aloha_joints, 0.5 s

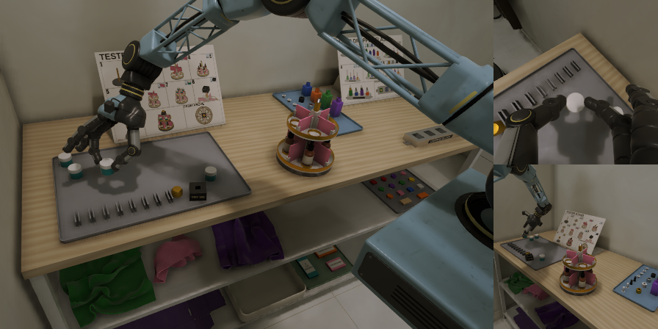R joints -12 66 11 63 30 60 -37, 812 406 115, -24 53 -81, 81 57 13, 29, tips 0 -28 175, 30 97 176, 0 25 177, -30 103 173. Torso joints 584. Camera 40 601 684, 60 -53 -60, -60 -79 10
[-0.207, 1.150, 0.196, 1.102, 0.515, 1.051, -0.654, 0.19, 0.000, -0.028, 0.175, 0.030, 0.097, 0.176, 0.000, 0.025, 0.177, -0.030, 0.103, 0.173, 0.584]

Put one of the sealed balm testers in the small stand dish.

[-0.047, 1.020, 0.175, 1.277, 0.481, 1.133, -0.830, 0.10, 0.000, -0.014, 0.171, 0.030, 0.097, 0.176, 0.000, 0.004, 0.170, -0.030, 0.102, 0.173, 0.584]
